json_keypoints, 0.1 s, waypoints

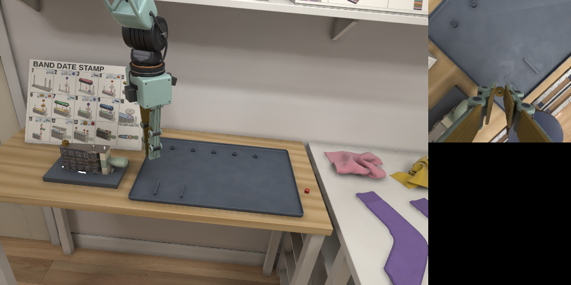R 679 -201 128, 0 -2 -100, -79 -61 1, 18. Base. Camera -104 -395 644, 86 1 -52, 6 -100 8
{"arm": {"points": [678.4, -198.2, 248.3, 693.8, -189.1, 128.1, 663.4, -212.4, 128.6]}, "base": [0.0, 0.0, 0.000]}

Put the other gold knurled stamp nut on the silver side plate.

{"arm": {"points": [693.6, -71.9, 270.6, 699.8, -57.9, 150.7, 687.9, -85.3, 150.6]}, "base": [0.0, -0.2, 0.000]}
